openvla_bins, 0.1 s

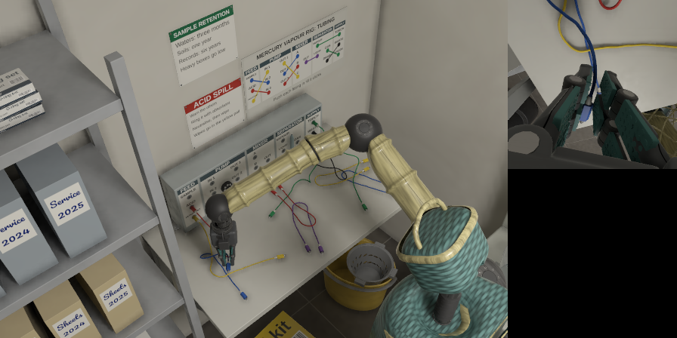R -85 288 1710, 7 74 67, 100 -8 -2, 13. Base. Camera 1539, -7 -70 -71

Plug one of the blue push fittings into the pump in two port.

129 120 129 129 138 138 1 128 128 128
